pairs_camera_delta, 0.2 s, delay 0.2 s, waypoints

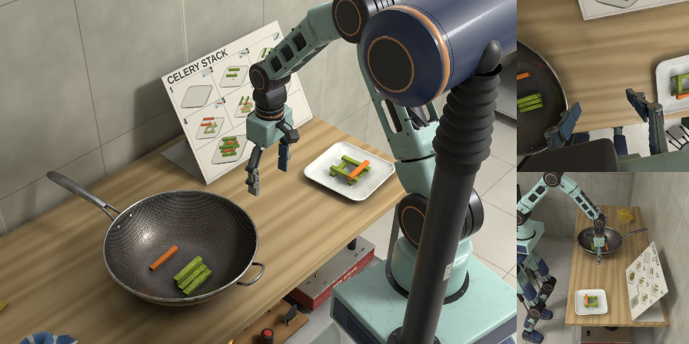R 24 11 1658, 0 77 64, 62 -50 60, 100. Base. Camera 1204, 0 -77 -64

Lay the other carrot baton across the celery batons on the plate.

position x=-89 y=+33 z=-43 rotation rx=+0.2 ry=+0.9 rz=+0.8 | base forward=+0 left=+0 turn_left=+0.0
